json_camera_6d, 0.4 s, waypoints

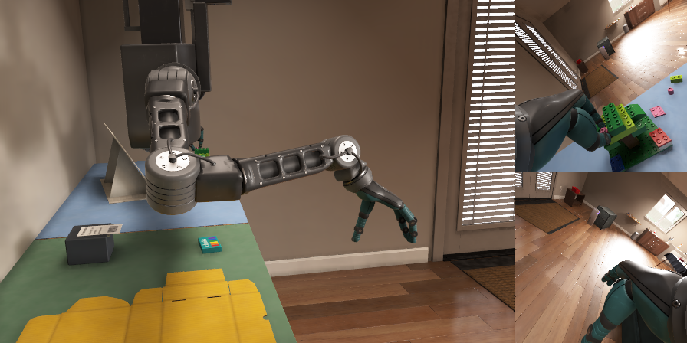R 278 143 1110, 3 97 23, 100 -4 4, 96, tips 15 -12 123, 21 106 124, 4 106 125, -13 107 122. L -270 -108 2214, 11 97 23, -99 13 -9, 4, tips 17 -32 125, 16 -58 126, 7 -45 63, -10 -43 56. Base. Camera 1334, -3 -97 -23
{"right": {"position": [0.278, 0.143, 1.110], "rotation": [-0.046, -0.232, 0.972, 0.999, -0.039, 0.038], "gripper": 0.096, "thumb": [0.015, -0.012, 0.123], "index": [0.021, 0.106, 0.124], "middle": [0.004, 0.106, 0.125], "ring": [-0.013, 0.107, 0.122]}, "left": {"position": [-0.270, -0.108, 2.214], "rotation": [0.113, 0.215, -0.970, -0.988, 0.131, -0.086], "gripper": 0.004, "thumb": [0.017, -0.032, 0.125], "index": [0.016, -0.058, 0.126], "middle": [0.007, -0.045, 0.063], "ring": [-0.010, -0.043, 0.056]}, "base": [0.000, 0.000, 0.000]}

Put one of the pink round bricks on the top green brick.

{"right": {"position": [0.277, 0.143, 1.110], "rotation": [-0.046, -0.232, 0.972, 0.999, -0.039, 0.038], "gripper": 0.096, "thumb": [0.015, -0.012, 0.123], "index": [0.021, 0.106, 0.124], "middle": [0.004, 0.106, 0.125], "ring": [-0.013, 0.107, 0.122]}, "left": {"position": [-0.267, -0.106, 2.214], "rotation": [0.113, 0.215, -0.970, -0.988, 0.132, -0.086], "gripper": 0.000, "thumb": [0.018, -0.046, 0.121], "index": [0.019, -0.042, 0.120], "middle": [0.007, -0.045, 0.063], "ring": [-0.010, -0.043, 0.056]}, "base": [0.000, 0.000, 0.001]}
